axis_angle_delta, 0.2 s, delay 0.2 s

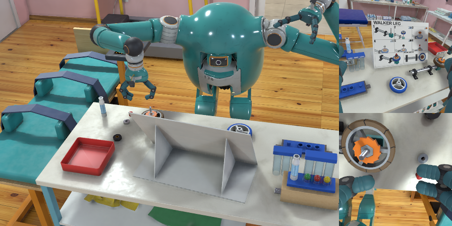R 487 -279 148, 0 -3 -100, 7 -100 3, 49, tips 0 -34 130, 12 32 132, -12 33 131. L 316 306 374, 84 -51 -19, -50 -86 11, 126, tips 0 75 145, 12 -74 147, -12 -74 147. Base. Camera 1863 209 1128, -78 -21 -59, -20 98 -8

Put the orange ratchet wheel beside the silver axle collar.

right position: 1.5 4.8 -3.1; rotation: 0.13 0.01 0.99 4.8; gripper: 4.9; thumb: 0.0 0.0 0.1; index: 0.0 0.0 0.0; middle: 0.0 0.0 0.1
left position: 0.0 0.0 0.0
